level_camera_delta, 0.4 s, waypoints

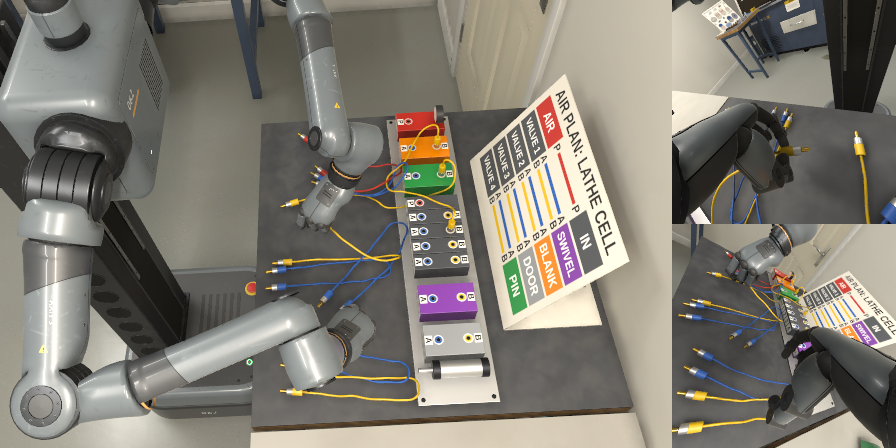R -30 1001 388, -1 100 0, 54 0 84, 39, tips 17 9 116, 27 84 117, 6 44 75, -13 40 67. L -86 1060 687, -5 98 18, 64 -11 76, 1, tips 16 -33 108, 25 -56 110, 6 -45 63, -14 -42 57. Base. Camera 1137, -4 84 54, 100 5 0

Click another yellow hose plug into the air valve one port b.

R500500500500500500501t500500500i500500500m500500500r500500500 L588450509465478462499t502489495i499512493m500500500r500501500 B500500500
